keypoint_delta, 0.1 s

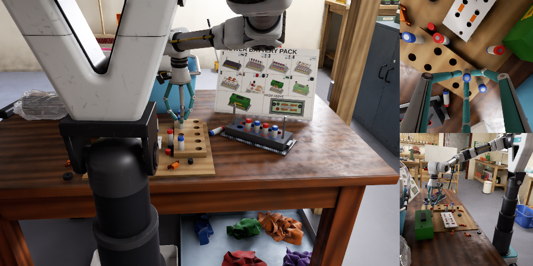R -71 525 1086, 0 100 0, -18 0 98, 26, tips 0 -19 199, 17 10 199, -17 10 199. Base. Camera 596, 0 47 88, 100 0 0

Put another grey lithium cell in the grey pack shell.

R500500500499500506501500494t500504500i497498500m503498499
